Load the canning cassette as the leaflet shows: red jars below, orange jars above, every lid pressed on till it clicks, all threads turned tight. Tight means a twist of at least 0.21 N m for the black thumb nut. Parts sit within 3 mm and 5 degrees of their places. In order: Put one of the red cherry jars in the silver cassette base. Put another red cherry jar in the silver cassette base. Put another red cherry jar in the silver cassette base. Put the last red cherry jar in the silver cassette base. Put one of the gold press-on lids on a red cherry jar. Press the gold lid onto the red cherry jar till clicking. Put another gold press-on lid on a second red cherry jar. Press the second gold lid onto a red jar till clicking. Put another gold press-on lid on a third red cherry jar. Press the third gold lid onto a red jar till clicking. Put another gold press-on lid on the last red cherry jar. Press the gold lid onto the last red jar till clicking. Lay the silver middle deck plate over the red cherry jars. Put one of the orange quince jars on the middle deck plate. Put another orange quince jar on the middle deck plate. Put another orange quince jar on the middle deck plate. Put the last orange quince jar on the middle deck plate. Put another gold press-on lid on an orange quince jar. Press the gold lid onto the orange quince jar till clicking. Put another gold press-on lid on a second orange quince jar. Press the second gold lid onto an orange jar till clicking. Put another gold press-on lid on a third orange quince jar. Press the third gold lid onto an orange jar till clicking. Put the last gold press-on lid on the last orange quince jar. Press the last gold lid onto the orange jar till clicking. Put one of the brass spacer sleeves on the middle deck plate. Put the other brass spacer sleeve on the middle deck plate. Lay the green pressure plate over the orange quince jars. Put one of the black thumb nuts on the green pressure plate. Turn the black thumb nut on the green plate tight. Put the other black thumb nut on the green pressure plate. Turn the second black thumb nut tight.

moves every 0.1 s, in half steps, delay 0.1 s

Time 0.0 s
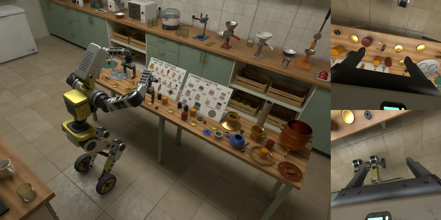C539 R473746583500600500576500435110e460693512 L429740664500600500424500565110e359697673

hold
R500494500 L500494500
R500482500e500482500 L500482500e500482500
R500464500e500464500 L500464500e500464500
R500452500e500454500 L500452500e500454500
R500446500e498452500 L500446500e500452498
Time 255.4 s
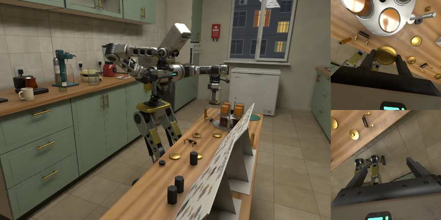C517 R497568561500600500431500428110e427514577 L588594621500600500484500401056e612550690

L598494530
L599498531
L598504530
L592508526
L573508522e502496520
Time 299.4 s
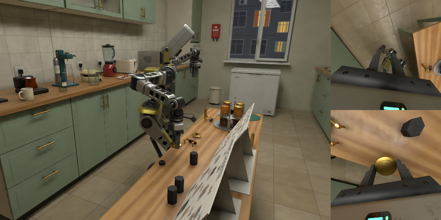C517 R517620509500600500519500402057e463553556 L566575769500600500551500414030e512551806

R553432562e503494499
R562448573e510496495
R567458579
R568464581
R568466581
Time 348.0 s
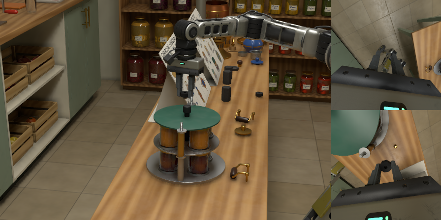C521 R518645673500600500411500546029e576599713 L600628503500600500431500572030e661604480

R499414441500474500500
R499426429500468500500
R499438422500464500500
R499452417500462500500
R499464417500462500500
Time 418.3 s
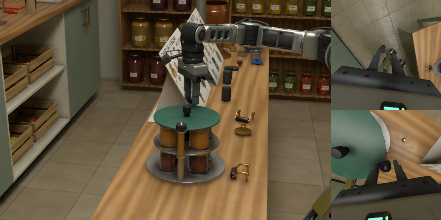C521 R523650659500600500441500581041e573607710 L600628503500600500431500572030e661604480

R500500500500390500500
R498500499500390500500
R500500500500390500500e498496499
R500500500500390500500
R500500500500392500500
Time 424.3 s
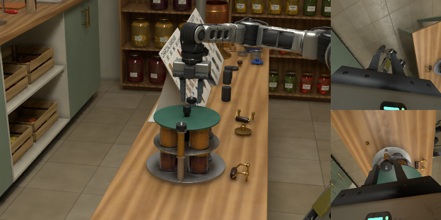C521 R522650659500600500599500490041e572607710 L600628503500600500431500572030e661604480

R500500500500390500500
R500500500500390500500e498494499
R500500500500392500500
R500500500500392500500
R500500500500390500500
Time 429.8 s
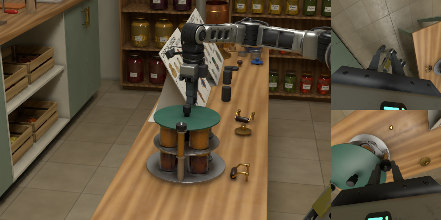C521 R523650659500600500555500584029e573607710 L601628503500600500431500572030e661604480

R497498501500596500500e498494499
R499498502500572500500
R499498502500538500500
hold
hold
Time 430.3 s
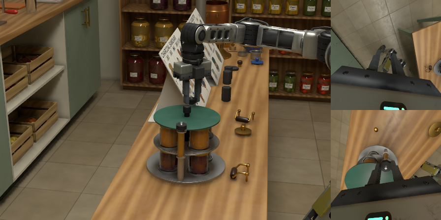C521 R523650659500600500588500548029e573607710 L600628503500600500431500572030e661604480

hold
hold
hold
hold
R499498502500504500512
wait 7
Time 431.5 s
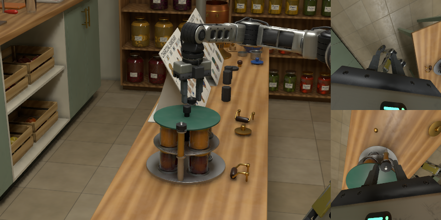C521 R523650659500600500589500546041e573607710 L600628503500600500431500572030e661604480

R501490498
R500472500
R500450500
R500430500
R500418500e495460490
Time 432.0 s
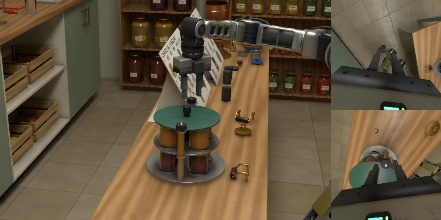C521 R523642659500600500589500546041e572603709 L600628503500600500431500572030e661604480

R500416500e497446489
R501428498e502446492
R500444500e504454493
R500466500e503468495
R500486500
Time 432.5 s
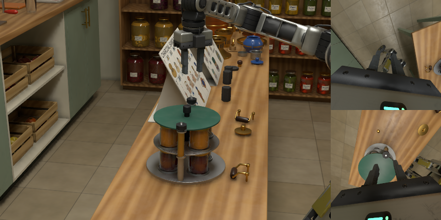C521 R523623659500600500589500546041e572591706 L600628503500600500431500572030e661604480

hold
hold
hold
hold
hold
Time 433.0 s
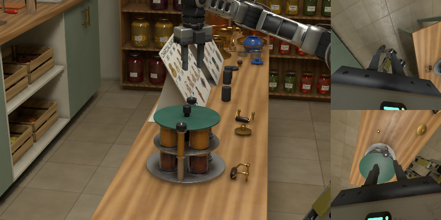C521 R523623659500600500589500546041e572591706 L600628503500600500431500572030e661604480

hold
hold
hold
hold
hold
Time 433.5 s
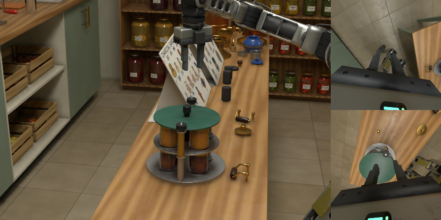C521 R523623659500600500589500546041e572591706 L600628503500600500431500572030e661604480

done
